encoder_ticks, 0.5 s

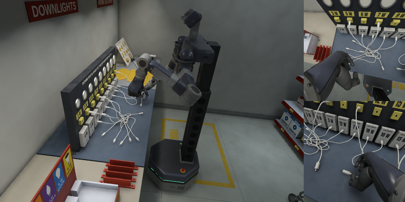R joints 60 33 -122 111 -2 -56 85, 369 25 38, -1 47 -88, 100 2 0, 10, tips 17 29 106, 18 65 107, 6 43 74, -10 40 66, -21 39 59. L joints 90 84 -63 102 93 -105 55, 354 382 301, -27 -51 -82, -69 -49 53, 10, tips 17 -29 106, 18 -65 108, 6 -44 74, -10 -40 66, -21 -39 59. Torso joints 642. Base. Camera 227 1400 850, 3 -86 -50, -99 -8 8
2736,2422,657,3316,2028,1407,3012,10,17,29,106,18,65,107,6,43,74,-10,40,66,-21,39,59,3077,2999,1328,3210,3111,858,2675,10,17,-29,106,18,-65,108,6,-44,74,-10,-40,66,-21,-39,59,642,0,0,2048

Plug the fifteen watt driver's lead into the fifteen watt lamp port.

2707,2371,661,3258,1982,1425,3023,10,17,29,106,17,66,107,6,44,74,-10,40,66,-21,39,59,3077,2999,1328,3209,3112,858,2675,10,17,-29,106,17,-66,108,6,-44,74,-10,-40,66,-21,-39,59,642,0,0,2048
